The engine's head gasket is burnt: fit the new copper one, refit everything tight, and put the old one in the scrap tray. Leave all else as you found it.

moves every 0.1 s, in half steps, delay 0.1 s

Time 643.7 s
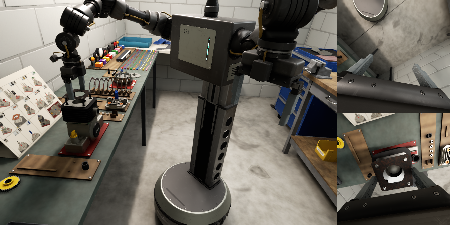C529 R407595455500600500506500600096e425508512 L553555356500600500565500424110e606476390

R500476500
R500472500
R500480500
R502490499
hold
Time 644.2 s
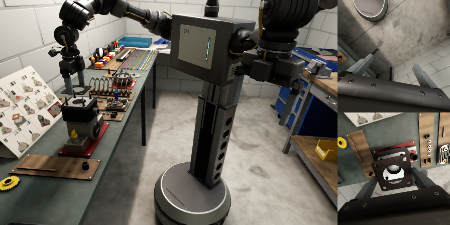C529 R407590455500600500507500600096e426505512 L553555356500600500565500424110e606476390

hold
hold
B503500503
B511500513
B523501527
L498504494 B535501542
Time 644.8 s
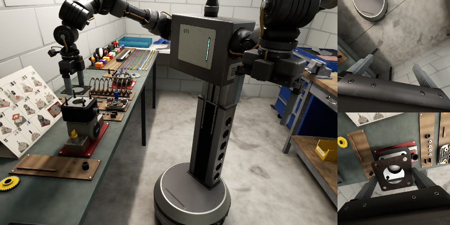C529 R407589452500600500505500600096e425505510 L554555355500600500566500425110e606476389

R496504489 L499506490 B546502554
R499504490 B554503564
R501502491 B560504571
L504502499 B563504574
L504500501 B565505574
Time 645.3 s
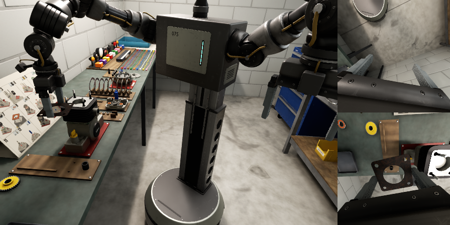C529 R406590404500600500485500599096e413505465 L570555340500600500580500440110e615476384

B564504574
B560504569
B555504563
B546503553
B536502541
